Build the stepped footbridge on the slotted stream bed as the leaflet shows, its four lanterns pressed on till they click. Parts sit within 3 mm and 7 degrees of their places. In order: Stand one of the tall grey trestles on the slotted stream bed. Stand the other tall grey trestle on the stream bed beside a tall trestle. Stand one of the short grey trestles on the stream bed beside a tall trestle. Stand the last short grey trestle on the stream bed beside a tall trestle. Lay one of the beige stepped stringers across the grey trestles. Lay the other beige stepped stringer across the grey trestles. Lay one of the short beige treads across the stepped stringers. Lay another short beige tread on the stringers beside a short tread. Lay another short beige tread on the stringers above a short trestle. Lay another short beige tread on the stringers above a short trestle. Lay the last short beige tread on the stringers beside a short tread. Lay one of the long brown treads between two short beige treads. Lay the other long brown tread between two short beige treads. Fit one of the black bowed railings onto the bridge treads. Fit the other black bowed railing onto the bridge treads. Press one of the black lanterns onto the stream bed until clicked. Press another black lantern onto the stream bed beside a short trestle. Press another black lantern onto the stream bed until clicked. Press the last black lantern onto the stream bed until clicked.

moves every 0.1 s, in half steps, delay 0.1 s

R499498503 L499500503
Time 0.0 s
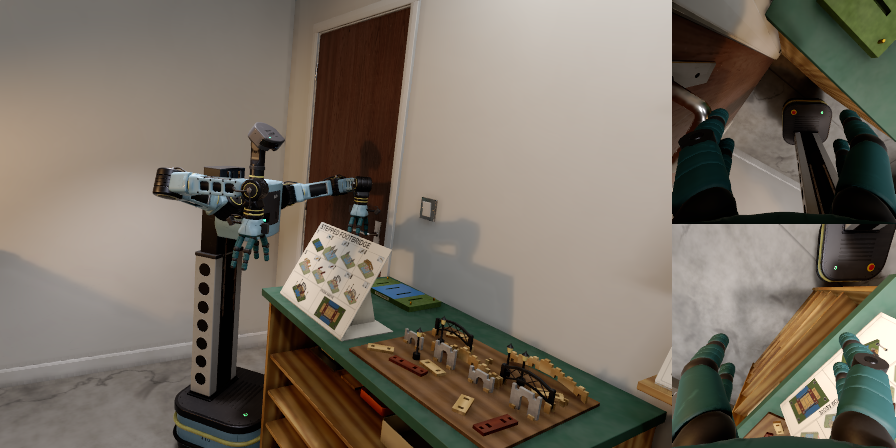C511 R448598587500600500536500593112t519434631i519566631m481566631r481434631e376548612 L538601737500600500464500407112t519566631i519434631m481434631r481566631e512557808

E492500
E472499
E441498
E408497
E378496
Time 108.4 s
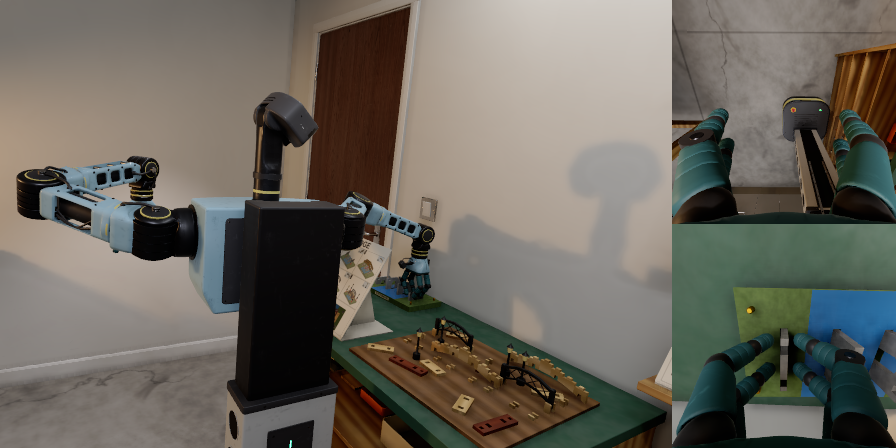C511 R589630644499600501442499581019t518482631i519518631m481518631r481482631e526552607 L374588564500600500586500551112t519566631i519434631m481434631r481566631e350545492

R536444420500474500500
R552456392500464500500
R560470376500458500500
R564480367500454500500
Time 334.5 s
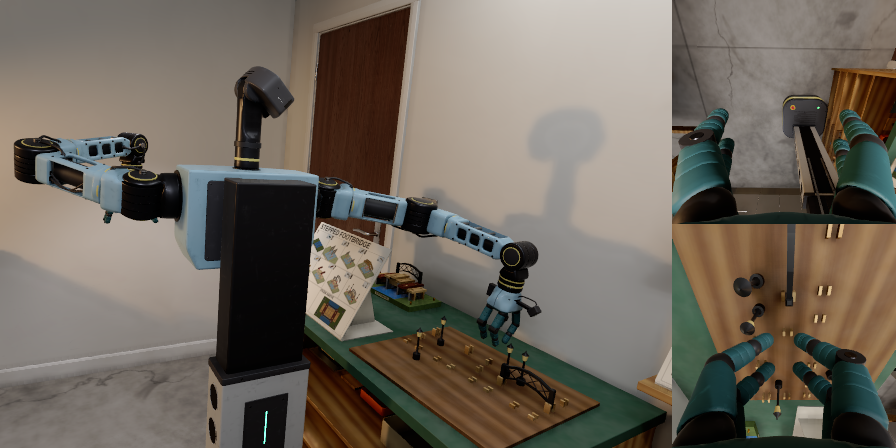C511 R617614518493599511417500445020t519482631i519518631m481518631r481482631e569549566 L356573587500600500586500552112t519566631i519434631m481434631r481566631e333529515

B466500500
B454500500
R508504486 B448501500
B449501500
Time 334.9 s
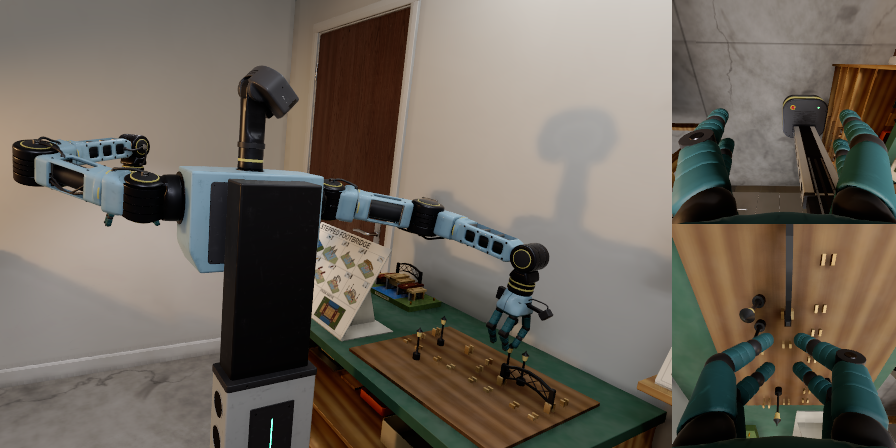C511 R624614506493599511417500445020t519482631i519518631m481518631r481482631e577549550 L364573575500600500586500552112t519566631i519434631m481434631r481566631e341529500

B457500500
B472500500
B488500500
hold
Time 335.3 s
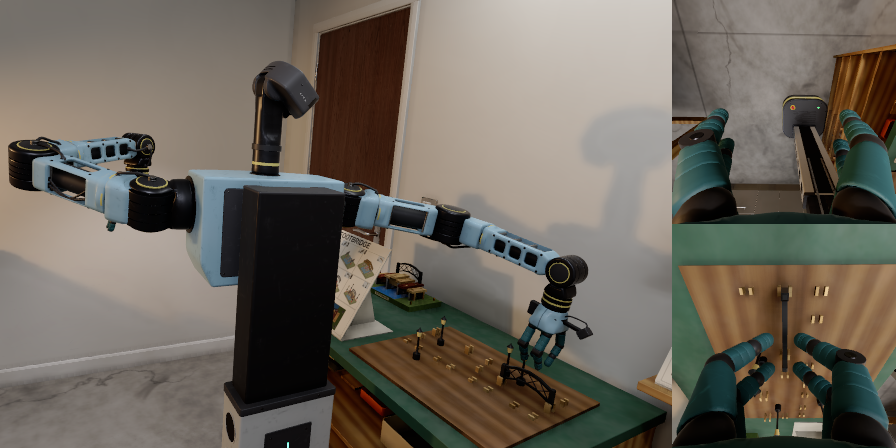C511 R633614491492599512417500445020t519482631i519518631m481518631r481482631e584549541 L373573560500600501586500552112t519566631i519434631m481434631r481566631e348530490

hold
hold
R500502493
hold
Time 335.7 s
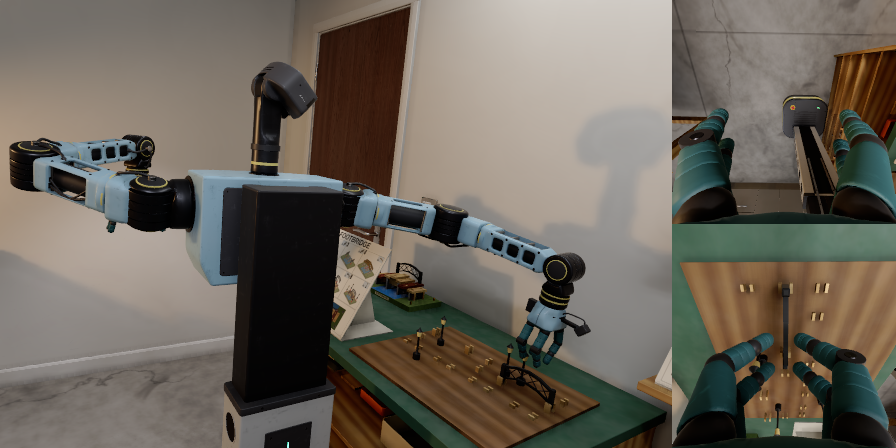C511 R632614493493599511417500445020t519482631i519518631m481518631r481482631e584549540 L371574562500600500586500552112t519566631i519434631m481434631r481566631e348529490

hold
hold
hold
R500516497
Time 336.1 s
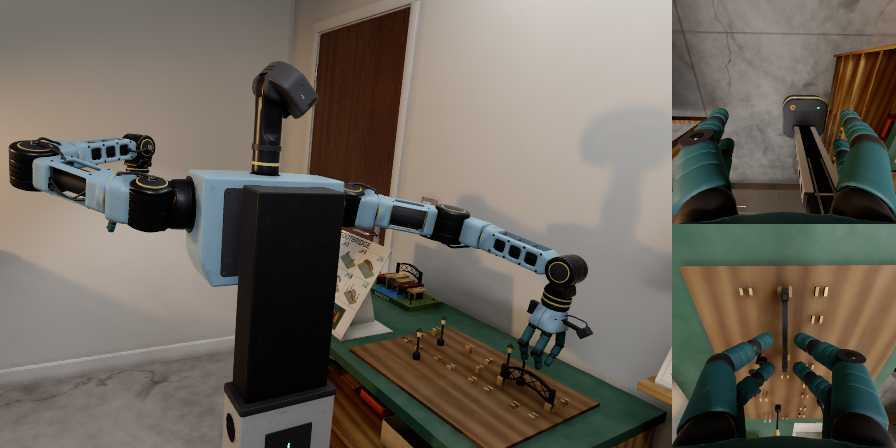C511 R632614492493599511417500445020t519482631i519518631m481518631r481482631e584549540 L372573561500600500586500552112t519566631i519434631m481434631r481566631e348529490

R501536491
R503550490
R501550491500502500500
R500540497
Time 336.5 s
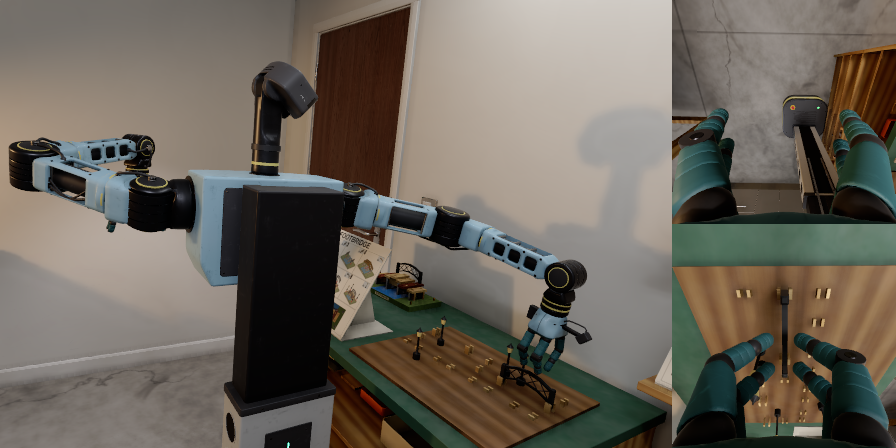C511 R632620491492599512417500445020t519482631i519518631m481518631r481482631e584551538 L372573562500600500586500552112t519566631i519434631m481434631r481566631e348529490

R498528499
hold
R498506499
hold
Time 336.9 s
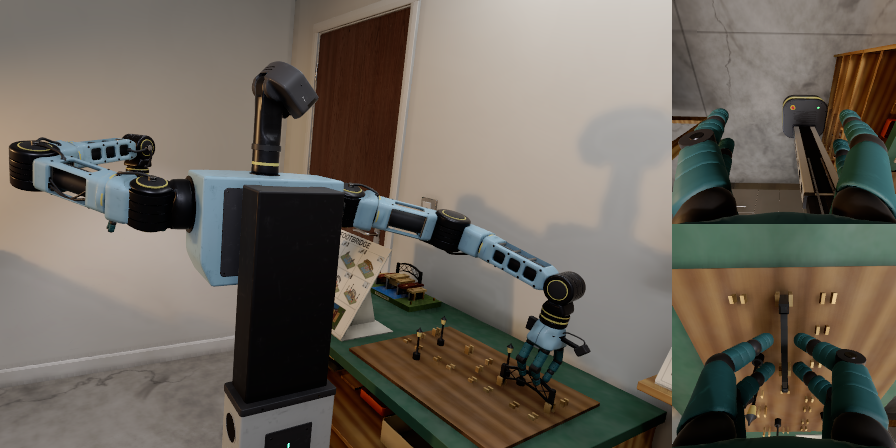C511 R633624491492599511416500445020t519482631i519518631m481518631r481482631e583552537 L372573562500600500586500552112t519566631i519434631m481434631r481566631e348529490

hold
hold
Rt500506500i500496500m500494500r500505500
hold
Rt500506500i500496500m500494500r500505500
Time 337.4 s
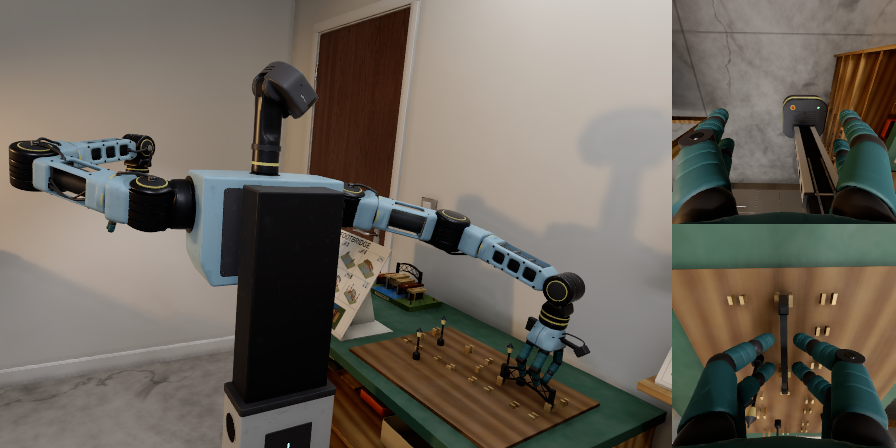C511 R632624491493599511416500445013t519486631i519516631m481514631r481485631e583552537 L372573562500600500586500552112t519566631i519434631m481434631r481566631e348529490

Rt500506500i500496500m500494500r500505500
Rt500506500i500496500m500494500r500505500
Rt500506500i500496500m500494500r500505500
Rt500500499i500496500m500499499r500505500
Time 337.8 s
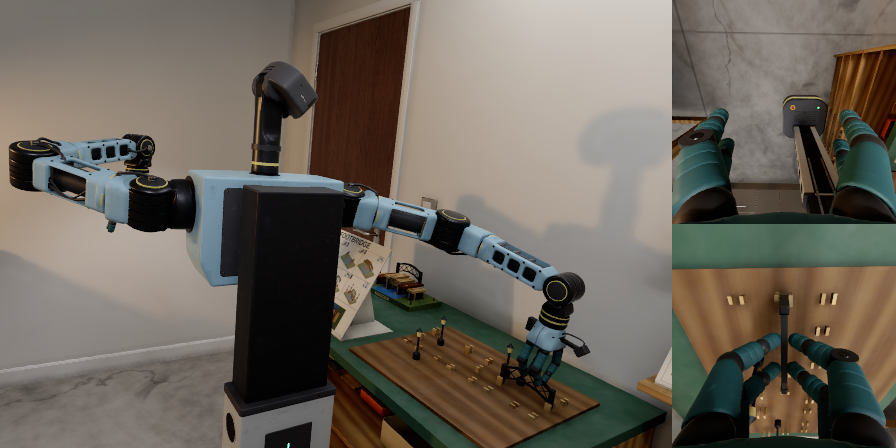C511 R632624491493599511416500445004t519491632i519512631m481510632r481490631e583552537 L372573562500600500586500552112t519566631i519434631m481434631r481566631e348529490

Ri500498500r500501500
Rt500509496i500492496m500487494r500509496
Rt500515494i500484492m500479490r500517491
Rt500519491i500478487m500473485r500524486
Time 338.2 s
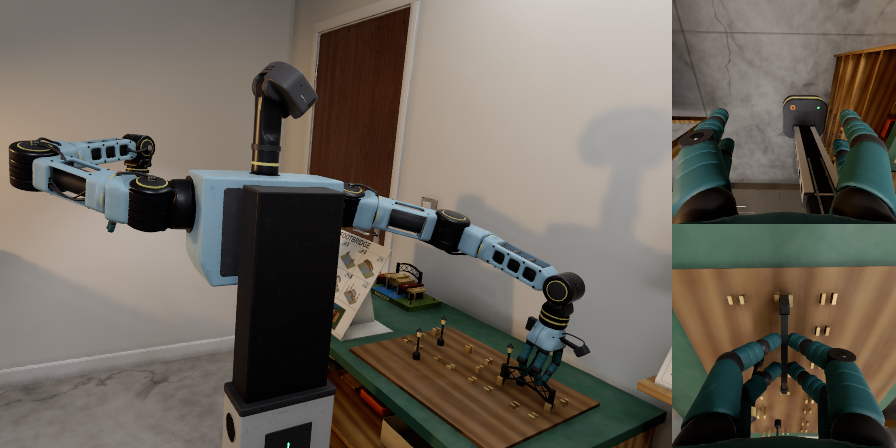C511 R633624491493599511416500445001t519492631i519510630m481509631r481492631e583552537 L372573562500600500586500552112t519566631i519434631m481434631r481566631e348529490

Ri500478488m500474486r500523487
Rt500517492
hold
R498490499
R498472499
R498444503
R493414513
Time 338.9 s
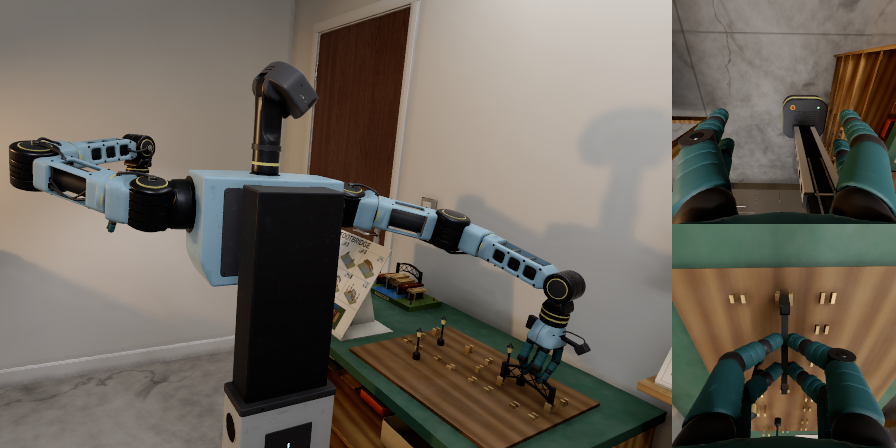C511 R633621491493599511416500445001t519493631i519510630m481509631r481492631e584551538 L372573562500600500586500552112t519566631i519434631m481434631r481566631e348529490

R484402536
R472404566
R463422596
R454444619
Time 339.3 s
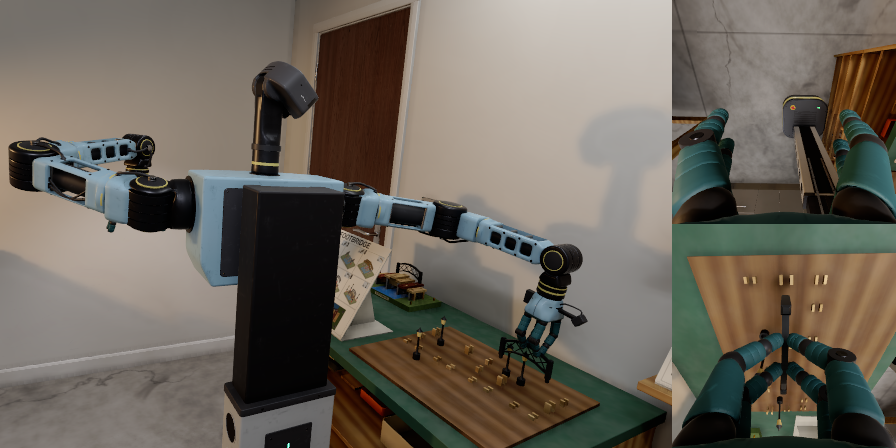C511 R628605502493599511416501445001t519493631i519510630m481509631r481492631e583545551 L372573561500600500586500552112t519566631i519434631m481434631r481566631e348529490

R450464631
R447480635
R447488635
R446492634
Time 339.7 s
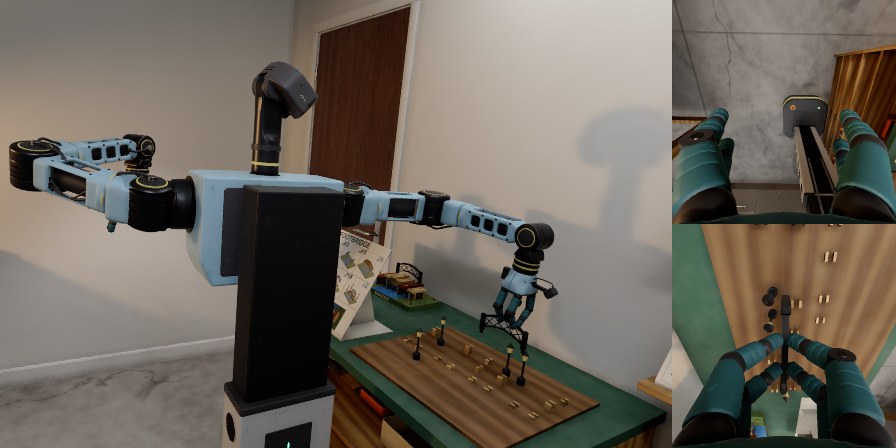C511 R622601521494599511416501445001t519493631i519510630m481509631r481492631e575542572 L372573562500600500586500552112t519566631i519434631m481434631r481566631e348529490

R446492636
R446492636
R448492635500498503500
R447492635
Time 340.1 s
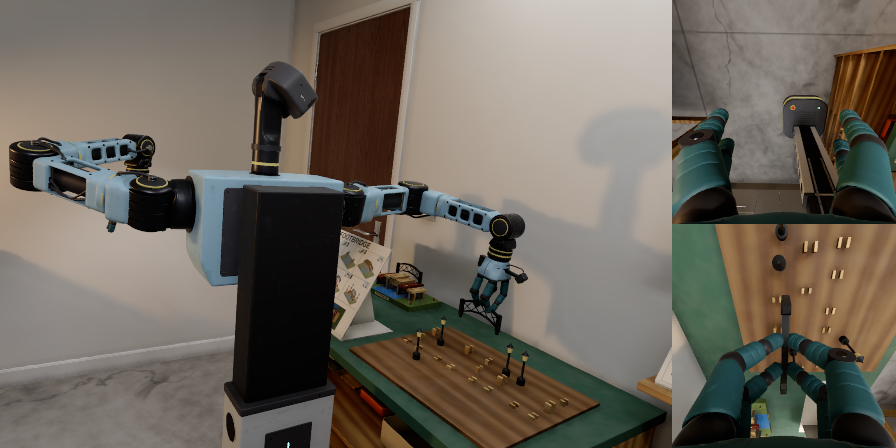C511 R613600543493599511416500445001t519493631i519510630m481509631r481492631e561538589 L372573562500600500586500552112t519566631i519434631m481434631r481566631e348529490

R447492635
R447492635e396488563
R447492635
R446492634
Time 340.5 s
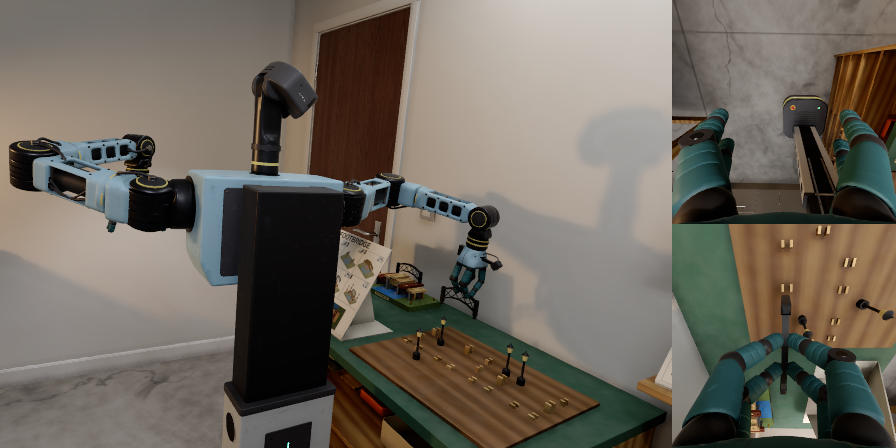C511 R605599565493599510417500445001t519493631i519510630m481509631r481492631e545535599 L372573562500600500586500552112t519566631i519434631m481434631r481566631e348529490

R447492635
R449492633
R449492633
R449492633
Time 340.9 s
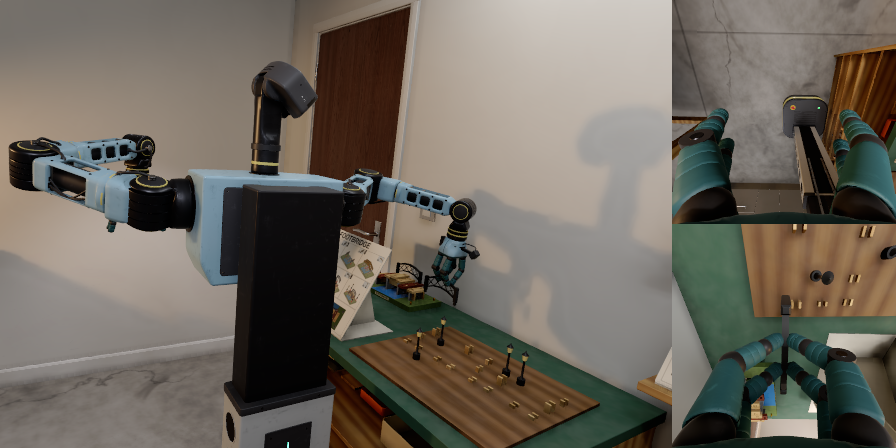C511 R597598587493599510417500445001t519493631i519510630m481509631r481492631e529533605 L371573562500600500586500552112t519566631i519434631m481434631r481566631e348529490

R449492633
R447492632500500503500
R449490633
R449490633e450506501
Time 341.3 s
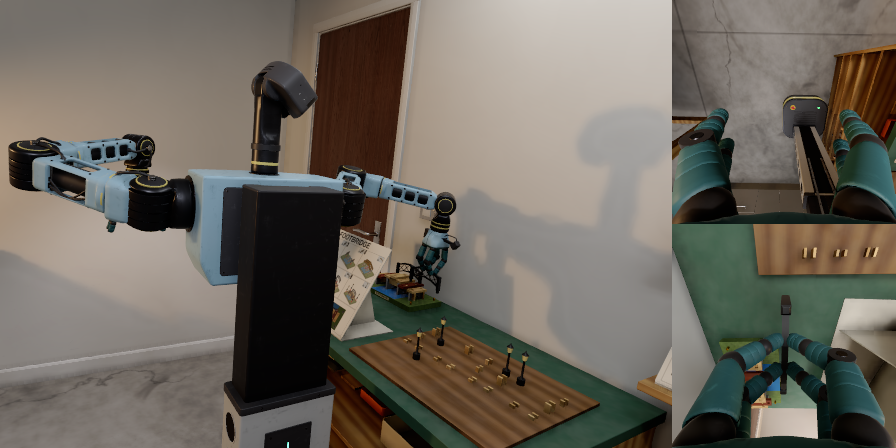C511 R588597609492599510417499445001t519493631i519510630m481509631r481492631e517532606 L371573562500600500586500552112t519566631i519434631m481434631r481566631e348529490

R449490633
R449492633
R449492633
R449494633
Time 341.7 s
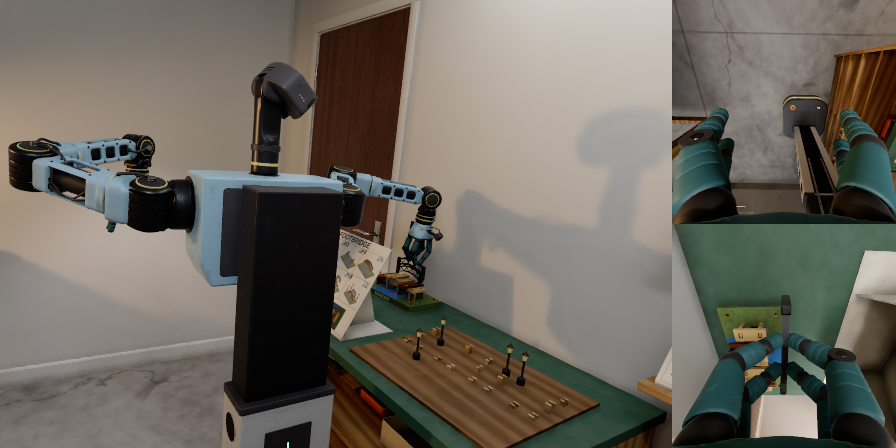C511 R580596632492599509417498445001t519493631i519510630m481509631r481492631e512534606 L371573562500600500586500552112t519566631i519434631m481434631r481566631e348530490

R451504627
R454516619t500515493i500477487r500523487
R463534596
R475546569
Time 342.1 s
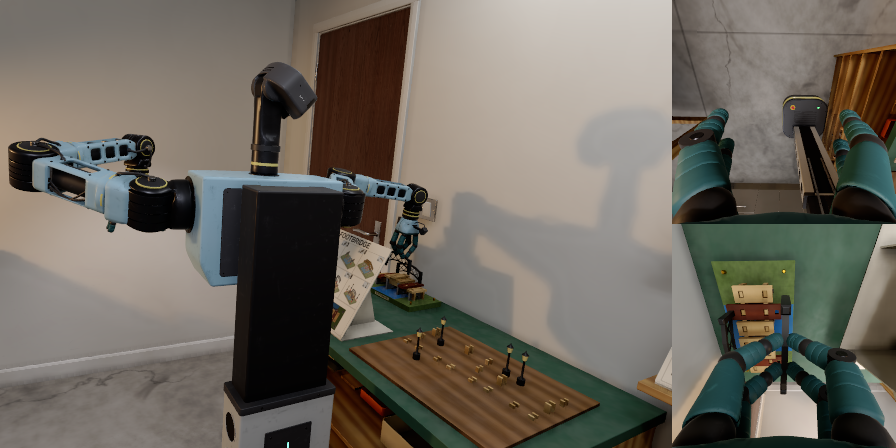C511 R572598652492599509417498445001t519493631i519510630m481509631r481492631e512536606 L371573562500600500586500552112t519566631i519434631m481434631r481566631e348530489

R488550538
R496544516
R499534504
R501524498
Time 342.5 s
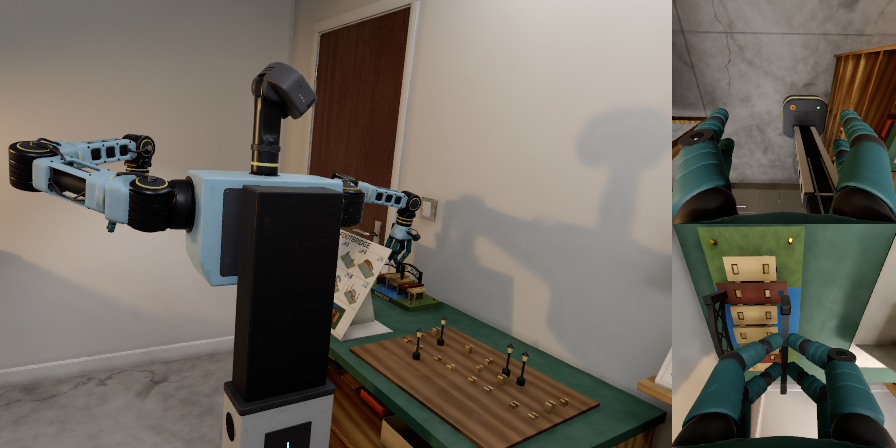C511 R570606657491599510417498445001t519493631i519510630m481509631r481492631e514540606 L372573562500600500586500552112t519566631i519434631m481434631r481566631e348530489

R501516496
hold
hold
hold
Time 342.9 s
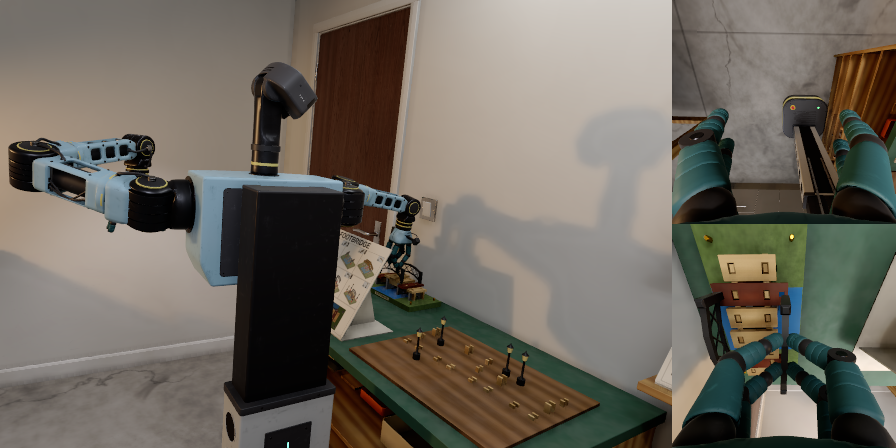C511 R570608657491599510417499445001t519493631i519510630m481509631r481492631e514541606 L371573562500600500586500552112t519566631i519434631m481434631r481566631e348530489

hold
R500498497
hold
R501498496
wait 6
Rm500476487
hold
hold
R501500498501498498500
R504502498501494498500
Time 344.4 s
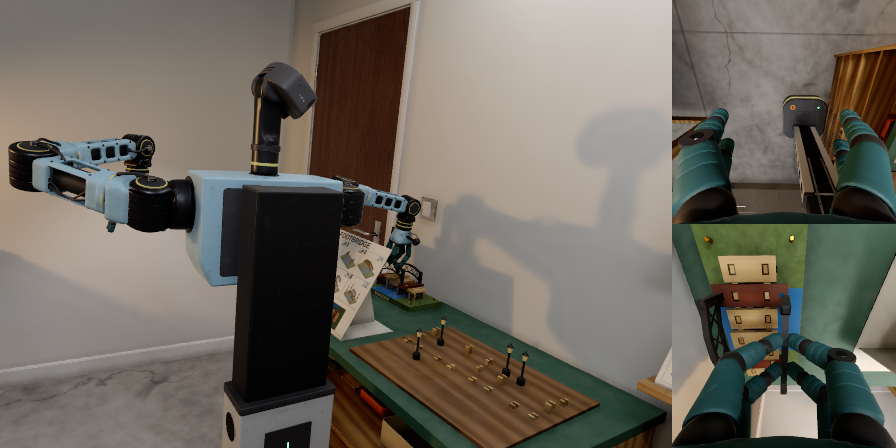C511 R571608657492599510417499445001t519493631i519510630m481509631r481492631e514541606 L371573562500600500586500552112t519566631i519434631m481434631r481566631e348530489

R504506498
R502510497501496498500
R501512496
R501512496
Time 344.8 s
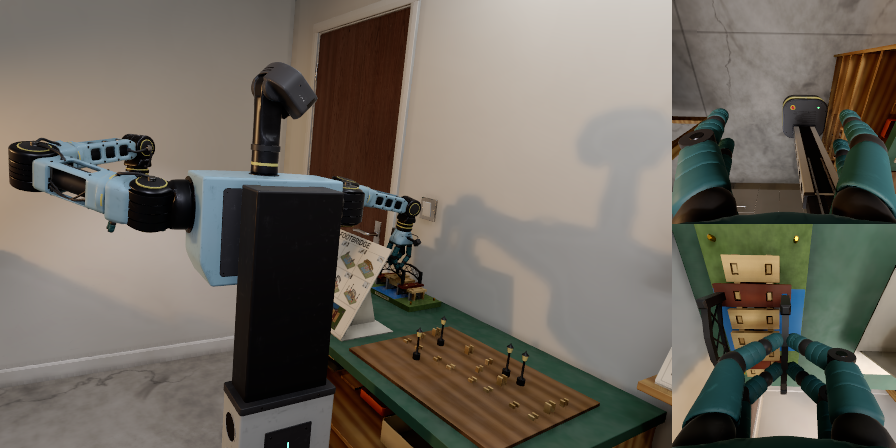C511 R571609657492599511418500443001t519493631i519510630m481509631r481492631e514542606 L372573562500600500586500552112t519566631i519434631m481434631r481566631e348530489

R500512497
R500510497
hold
hold
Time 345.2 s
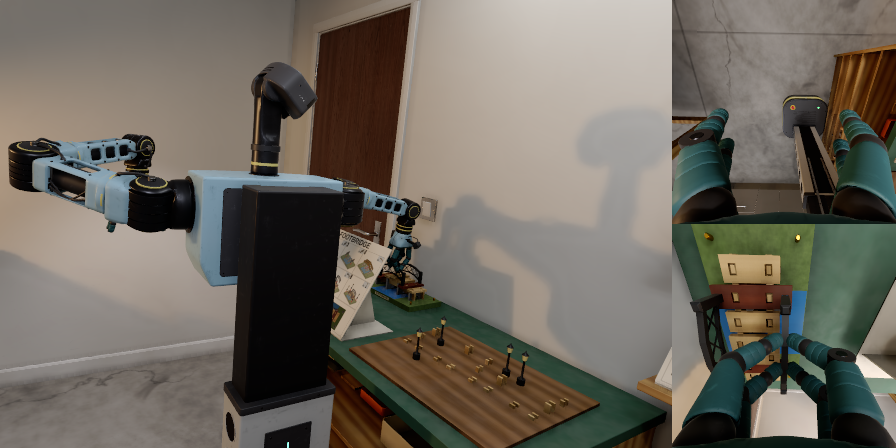C511 R571611657492599511418500442001t519493631i519510630m481509631r481492631e515543606 L371573562500600500586500552112t519566631i519434631m481434631r481566631e348530489

hold
Rt500514494i500479488m500478489r500521488
Rt500506498i500490496m500490496r500510496
Rt500499500i500501500m500501500r500499500
Rt500498500i500503500m500502500r500497500
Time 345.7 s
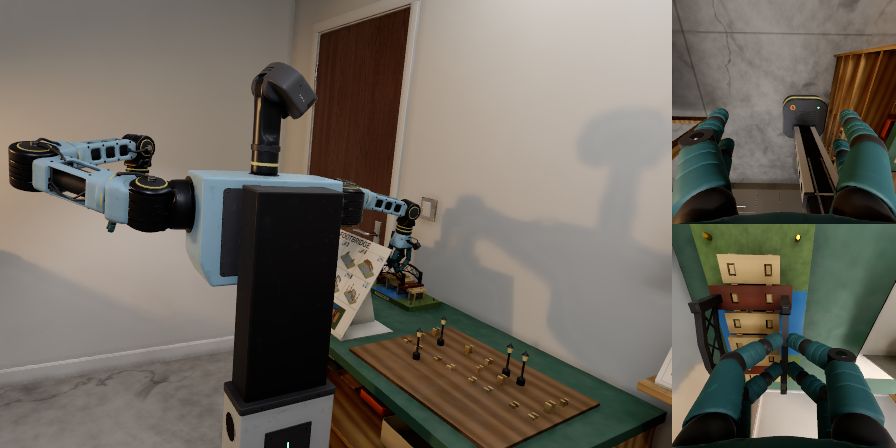C511 R571612657492599511418500443003t519492632i519511631m481510632r481491631e515543606 L371573562500600500586500552112t519566631i519434631m481434631r481566631e348530489

Rt500496500i500504500m500504500r500496500
Rt500486499i500513500m500512499r500487500
Rt500486499m500512499r500488500
Rt500491499i500507500m500509499r500491500
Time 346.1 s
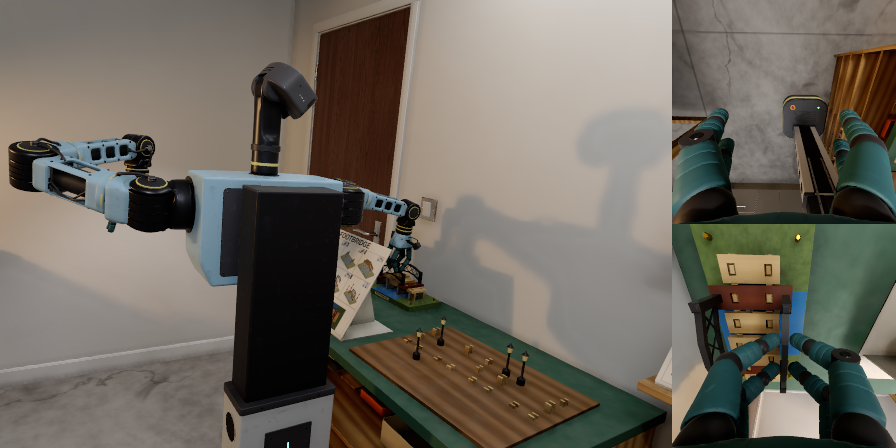C511 R571612657492599511418500442019t519483631i519518631m481517632r481483631e515543606 L371573562500600500586500552112t519566631i519434631m481434631r481566631e348530489

Rt500497500m500504500r500497500
Rm500501500r500499500
hold
R500482493
R503460490
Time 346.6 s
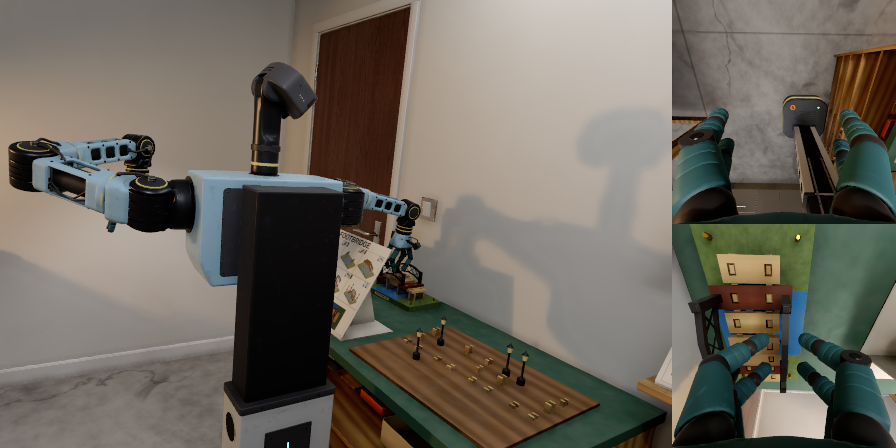C511 R571611657492599511418500443029t519477631i519523631m481523631r481478631e514543606 L371573562500600500586500552112t519566631i519434631m481434631r481566631e348530489

R512448462500496500500
R526450430498494499500
R540464396498490499500
R548480375497488498500
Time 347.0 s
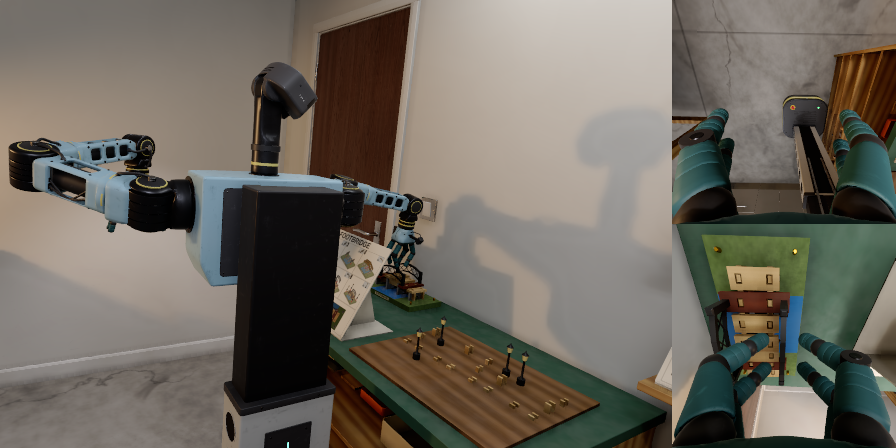C511 R574604650493599511419500441029t519477631i519523631m481523631r481478631e512538606 L371573562500600500586500552112t519566631i519434631m481434631r481566631e348530489

R552492365497488498500
R553498361495486496500
R554500359495486496500
R556500358495486496500e529504501
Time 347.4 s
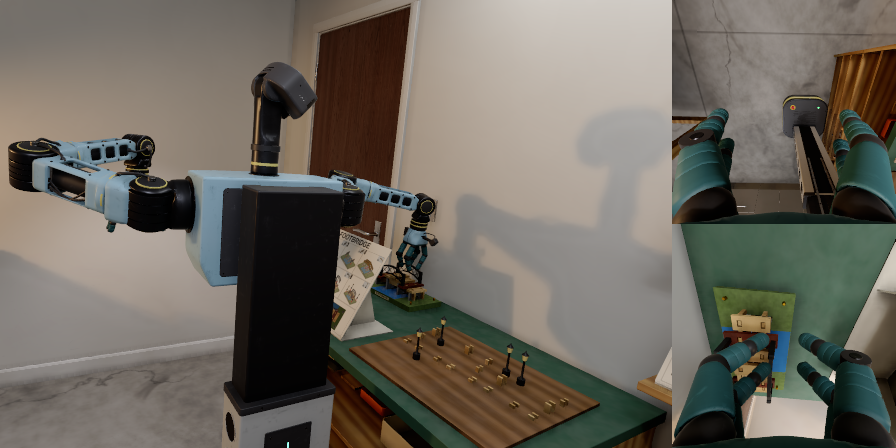C511 R582603629493599509424501435029t519477631i519523631m481523631r481478631e513537606 L371573562500600500586500552112t519566631i519434631m481434631r481566631e348530490

R556500358494488498500e539510501
R554500359494488498500
R554500359495488496500
R554500359497486498500
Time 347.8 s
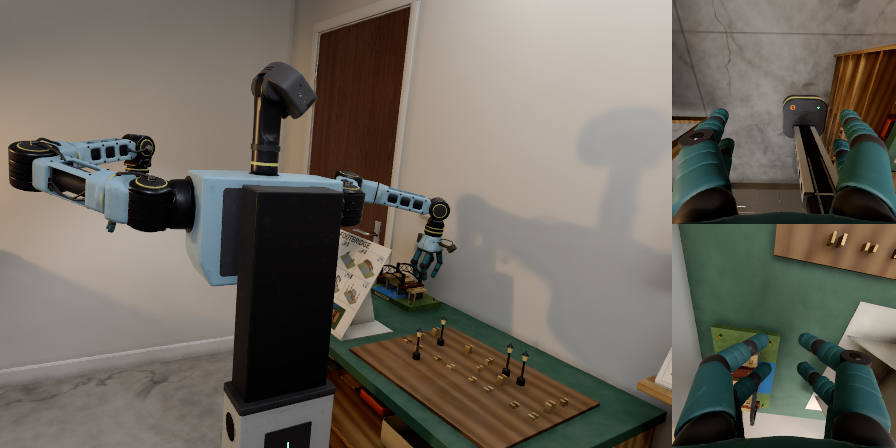C511 R591603607494600506428500430029t519477631i519523631m481523631r481477631e520538606 L371573562500600500586500552112t519566631i519434631m481434631r481566631e348530490

R554498359497486498500
R554498359497486498500
R553500361495488496500
R552500360496488495500
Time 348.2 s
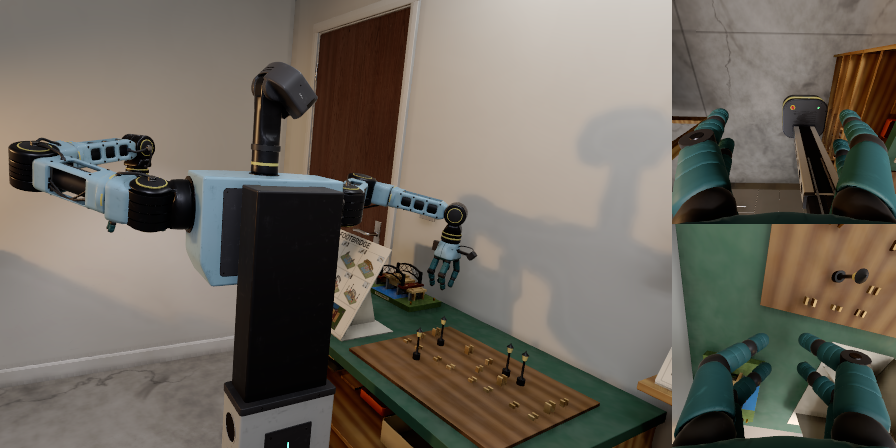C511 R600603585495600505434500425029t519477631i519523631m481523631r481477631e533538604 L371573562500600500586500552112t519566631i519434631m481434631r481566631e348530490

R552500360496488495500e584518472
R553498361496486495500e591516462
R553498361495486496500
R554498359498486496500
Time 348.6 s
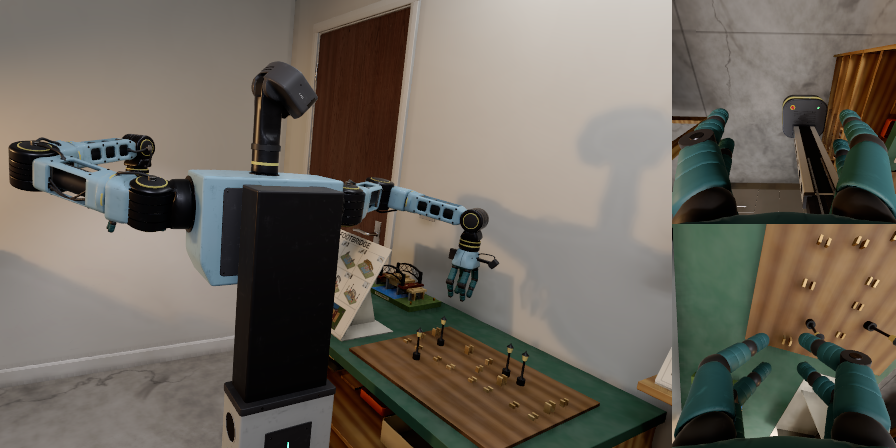C511 R609603563497600503440500420029t519477631i519523631m481523631r481477631e548540598 L372573562500600500586500552112t519566631i519434631m481434631r481566631e348529490

R554500359498488496500
R553500361498488496500
R551504364496488495500
R549510370496488495500
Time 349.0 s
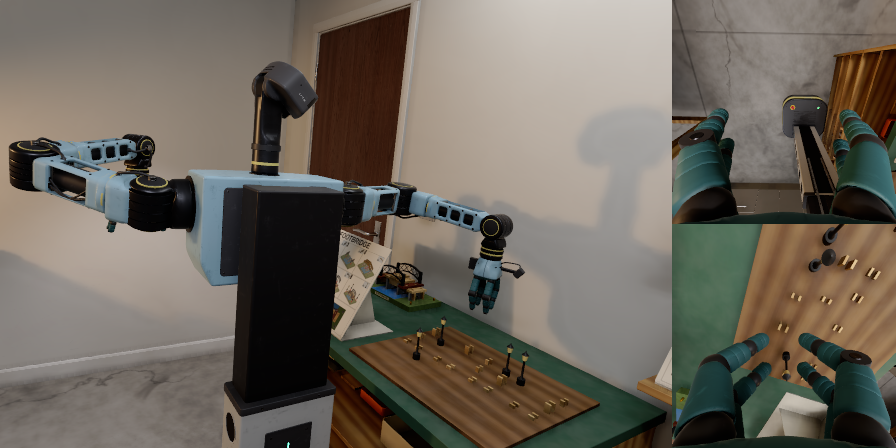C511 R618603540498600502446500416029t519477631i519523631m481523631r481477631e563541587 L372573562500600500586500552112t519566631i519434631m481434631r481566631e348529490

R540524393498490496500
R529540422498492496500
R515544454
R508538479
